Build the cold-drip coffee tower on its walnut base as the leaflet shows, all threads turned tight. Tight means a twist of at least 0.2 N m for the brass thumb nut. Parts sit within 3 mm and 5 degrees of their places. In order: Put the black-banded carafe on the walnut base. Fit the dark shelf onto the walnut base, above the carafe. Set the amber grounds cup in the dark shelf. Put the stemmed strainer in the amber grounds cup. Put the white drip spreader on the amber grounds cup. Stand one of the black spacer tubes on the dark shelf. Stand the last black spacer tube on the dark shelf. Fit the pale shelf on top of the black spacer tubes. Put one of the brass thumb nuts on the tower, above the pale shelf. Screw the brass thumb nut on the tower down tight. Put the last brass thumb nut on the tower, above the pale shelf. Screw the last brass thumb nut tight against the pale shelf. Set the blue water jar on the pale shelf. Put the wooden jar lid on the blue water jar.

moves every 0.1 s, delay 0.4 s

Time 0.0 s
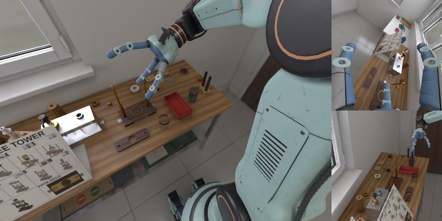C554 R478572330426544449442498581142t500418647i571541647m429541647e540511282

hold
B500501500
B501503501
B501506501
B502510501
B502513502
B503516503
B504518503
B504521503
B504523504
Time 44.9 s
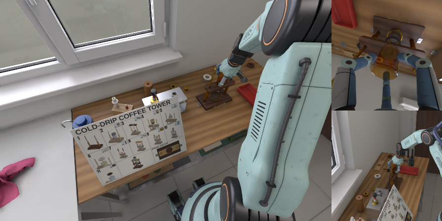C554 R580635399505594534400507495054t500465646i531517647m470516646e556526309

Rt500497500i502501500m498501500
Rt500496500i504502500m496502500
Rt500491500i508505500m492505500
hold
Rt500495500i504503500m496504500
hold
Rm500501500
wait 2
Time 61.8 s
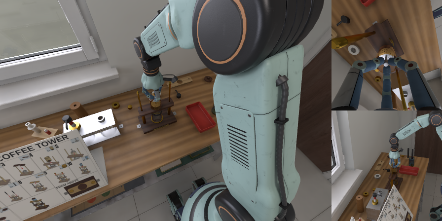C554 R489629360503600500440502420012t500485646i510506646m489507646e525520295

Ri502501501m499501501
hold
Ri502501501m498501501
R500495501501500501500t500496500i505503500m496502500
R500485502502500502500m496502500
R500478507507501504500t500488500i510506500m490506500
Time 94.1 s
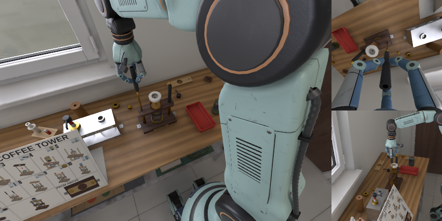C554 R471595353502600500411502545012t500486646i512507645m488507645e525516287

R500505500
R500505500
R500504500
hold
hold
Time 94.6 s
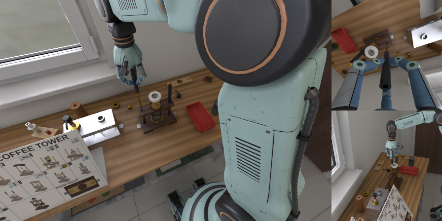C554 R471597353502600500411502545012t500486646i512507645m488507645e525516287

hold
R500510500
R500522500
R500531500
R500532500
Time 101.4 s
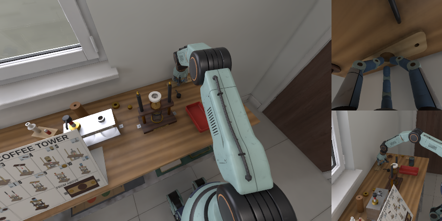C554 R526672436507593536423482561015t500485647i514508646m487508647e534570339

R500505500t500501500i499499500m501500500
R500506500t500499501m499501501
R500505500
R500505500
R500505500m499500501
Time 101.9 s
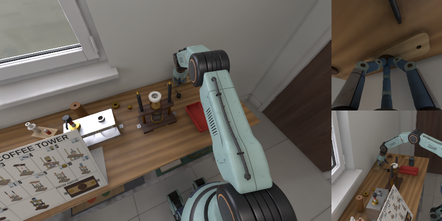C554 R526675437507593536423482561000t500492645i507504645m493504645e533572340

R500500500
hold
Ri503501502
hold
hold
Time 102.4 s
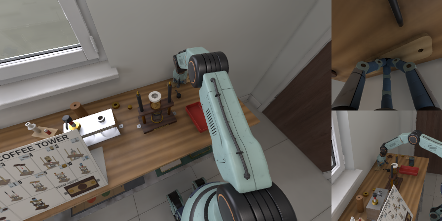C554 R526677437506593536423482561003t500490646i506505645m491505647e533573340

hold
R500501500
R501502500
R507502500
R514502499
R522501496
R527501492i503500501
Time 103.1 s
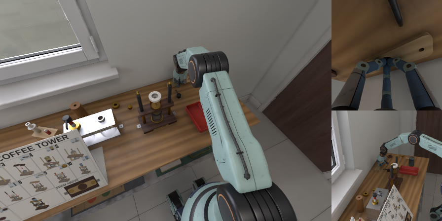C554 R526676437506593536423482561004t500490646i508505647m491505647e533573340

R529501486t500498501i503499500
R527501481
R524501478
R520501477
R515502481
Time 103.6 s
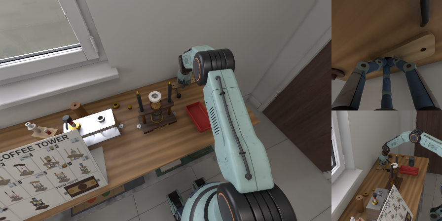C554 R535677435506593536423482561004t500491646i508506647m491505647e538570339

R511501485t500497502
R505499492
R501495498
R500490500i500501501
R500486500t500501499i498501500
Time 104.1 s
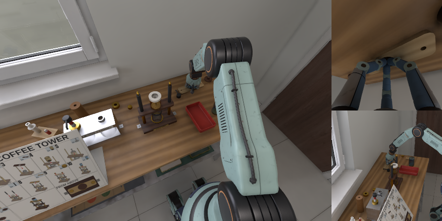C554 R547677424506593536423481561004t500491646i509505646m491505647e543560336

R500490500
hold
hold
R499500502497504501500t500495500i505502500m495503500
R499500503494508503500t500483500i515508500m485509500
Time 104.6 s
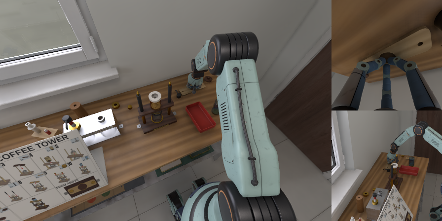C554 R548672422506593536423482561006t500489647i510505647m491505647e544555334

R499500505491511505500t500474500i525514500m475514500
R499500506490513506500t500467500i531518500m469518500
R498500506489514506500t500467500i529517500m471517500
R497500506488515505500
R498500506489514504500t500489499
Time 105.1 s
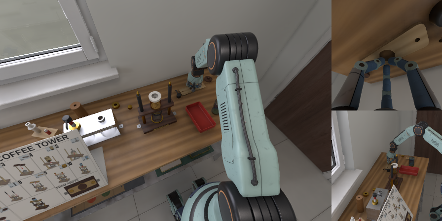C554 R548672422507595531427483566015t500484647i513507647m487507647e544557335

R498500505490513503500
R498500504492510503500
R499500503494508502500
hold
R500501500499501500500
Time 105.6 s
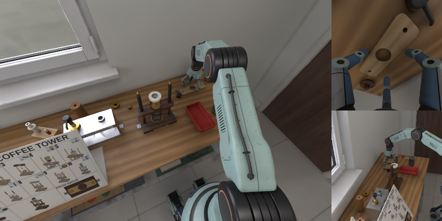C554 R547672425502600508451494587098t500442647i549528647m451528647e546574341

hold
hold
hold
hold
hold
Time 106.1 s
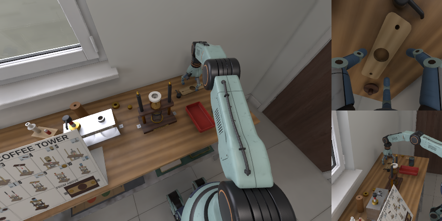C554 R546672426501600500460500591099t500442646i549528647m450529647e546581343

R499505499500499500500
R499510498500498500500
R499511498500498500500
R500509499
R500505500
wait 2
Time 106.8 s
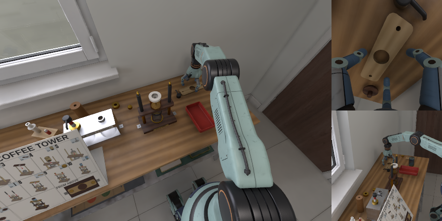C554 R546675425501600500458500591099t500442646i549528647m450529647e546582343

R500501500
hold
R500502500
R500502500
R500503500
R500500500i501501500
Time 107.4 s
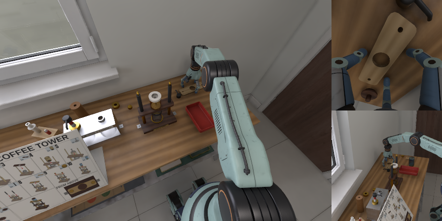C554 R546677425501600500457500590099t500442646i549528647m450529647e546582343

hold
hold
hold
hold
hold
R500501500t500512500i490494500m509495500
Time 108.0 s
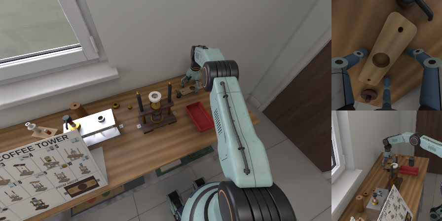C554 R546677425500600500457500590099t500442646i550529647m450529647e546583343

R500502500
Rt500510500i490494500m510494500
Rt500493500i490494500m510494500
Rt500501500i498499500m502499500
Rt500506499i495497499m505497499
Rt500513499i491495499m508495498
Rt500511499i490494499m510494498
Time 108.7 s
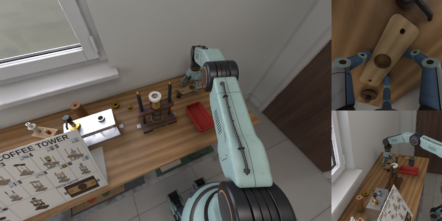C554 R546677425500600500457500590082t500453647i544525647m458525647e546583344

R500500500t500512499i489493499m510493498
R500491499t500512498i490492498m508492498
R500480497t500512498i493493498m506491498
R498468493i496493498
R497460488
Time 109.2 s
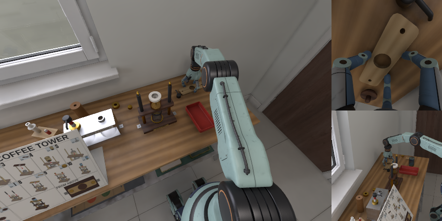C554 R546677425500600500457500590072t500453647i537523646m465523646e546583344

R496452483i497492499m504491499
R495446479
R494442477
R494439476i494494499m506493498
R493440475
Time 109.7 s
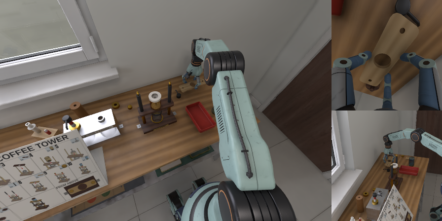C554 R545665422500600500457500590069t500454647i534523646m467523646e545570340

R491442473
R488444471499501500500
R485446468
R479451463
R473457459
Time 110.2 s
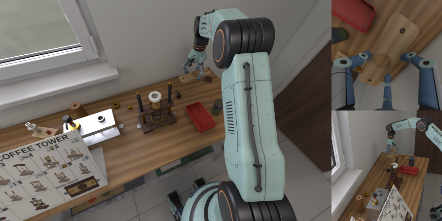C554 R541630409500600501457499590069t500453647i533523646m467523646e543539322

R468468456i496493499
R463478453499501500500
R460487451
R458492450
R458497449
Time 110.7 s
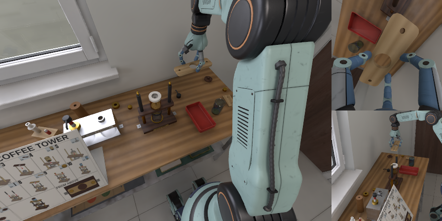C554 R530604389501600501458499591068t500454647i533523646m468523646e539521301

R460501450499501500500
R465503455
R470504461i496492499m504492499
R477504471
R485503481
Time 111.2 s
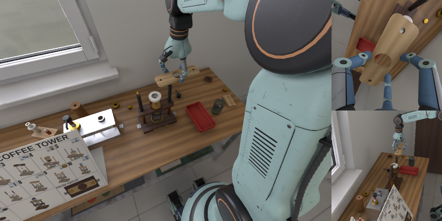C554 R508598362501600501459500591068t500454647i533523646m468523646e537511281

R493502491
hold
hold
hold
hold
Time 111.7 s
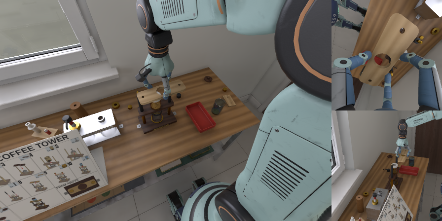C554 R496600346502600500460500591069t500453647i533523646m467523646e538509275

R496501509
R492503518i497491499m504491499
R489506527499500500500
R487507532i495494499m505493499
R488508528
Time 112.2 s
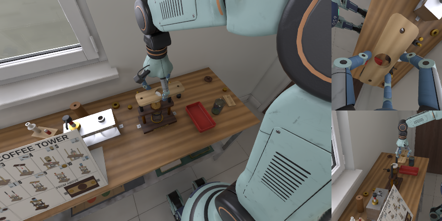C554 R494600347501600500460500591069t500453647i533523646m467523646e537510276

R490508522500501500500
R494509514
R496510509
R498507504
R500502501
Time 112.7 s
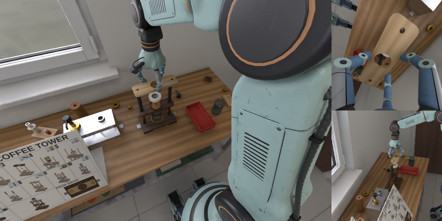C554 R488604361501600498460502592068t500453647i533523646m468523646e530516289

hold
hold
R500500500
R500501500
R500503500
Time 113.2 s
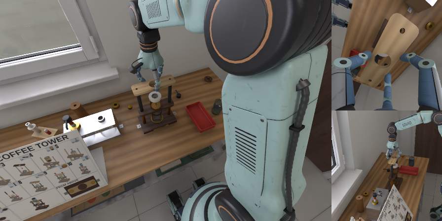C554 R487607363501600499460502592068t500453647i533523646m468523646e528518292

R500504499
R500504499
R500504500
R500504500
R500504500i496493498
R500504500
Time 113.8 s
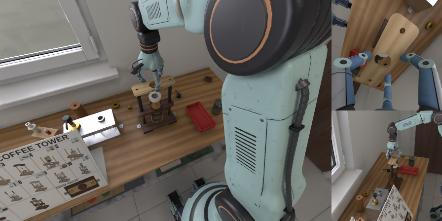C554 R487608363501600499460502592068t500453647i533523646m468523646e528518292

R500503500
hold
hold
hold
R500507500
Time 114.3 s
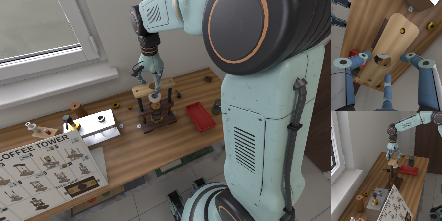C554 R487611363501600499460502592068t500453647i533523646m468523646e528518292

R500513500
R500509500
hold
R500501500i497492499
hold
